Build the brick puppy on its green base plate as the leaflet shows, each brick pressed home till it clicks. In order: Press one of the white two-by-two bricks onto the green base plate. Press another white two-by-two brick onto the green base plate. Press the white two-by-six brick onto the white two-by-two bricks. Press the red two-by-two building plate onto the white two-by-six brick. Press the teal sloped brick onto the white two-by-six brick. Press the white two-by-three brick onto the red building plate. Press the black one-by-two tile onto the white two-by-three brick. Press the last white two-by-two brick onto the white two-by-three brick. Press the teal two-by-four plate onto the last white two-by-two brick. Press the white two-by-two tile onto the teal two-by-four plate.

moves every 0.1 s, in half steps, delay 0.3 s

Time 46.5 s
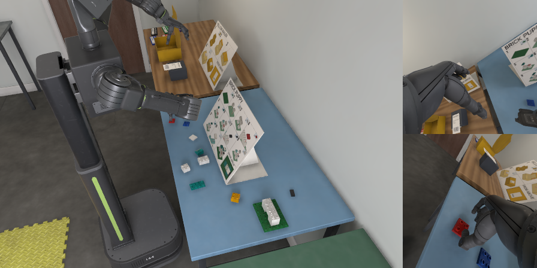C542 R446751567500600500508500600027t513512591i513567591m505536562r492534555l482533549e476675483 L463648582500600500409500460081t513510603i518411604m503410605r489410602l476412586e381596618

R499522498
R499516498t500503500i500497500
R499510498t501505500i501495500
hold
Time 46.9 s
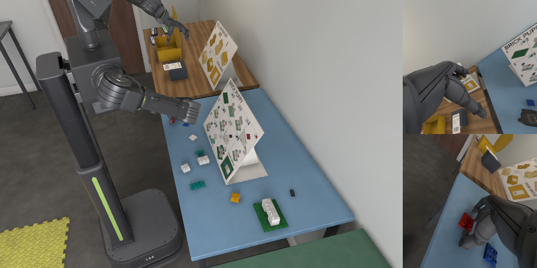C542 R445755565500600500508500600027t513512591i513567591m505536562r492534555l482533549e475677481 L463648582500600500408500460081t513510603i518411604m503410605r489410602l476412586e381596618

Rt500503500i500495500
Ri500495500
hold
Rt500502500i500496501
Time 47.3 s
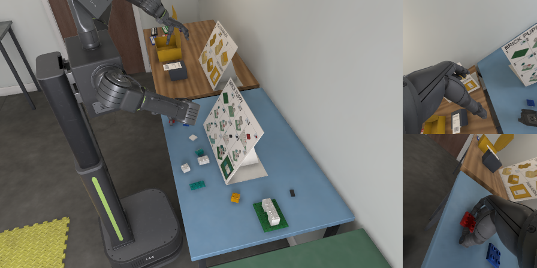C542 R445756565500600500508500600021t514517590i514563591m505536562r492534555l482533549e474678482 L463648582500600500409500460081t513510603i518411604m503410605r489410602l476412586e381596618

Rt500499500i500500501
Rt500502500i500498500m500500499r500500499
Rt500503499i500496499m500500497r500500497l500500498
R498498496
R498480496t501504499i501495499m500500497e512484504
R500454496m500500497r500500498l501500498
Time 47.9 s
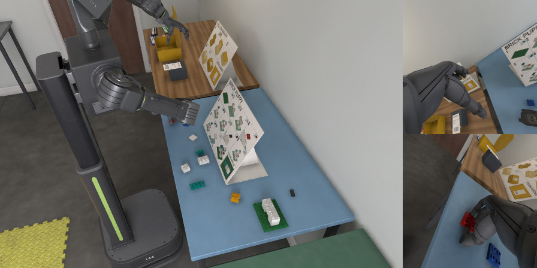C542 R445756565500600500508500600018t514517590i514559591m505536562r492534555l482533549e474678482 L463648582500600500409500460081t513510603i518411604m503410605r489410602l476412586e381596618

R506414489500504500500t501504499i501495499r500500498
R513382480500508500500t500504499m500500497r500500498l501500498
R525364460498514501500e561426464
R538360444498518501500m500500498r500500498l500500498
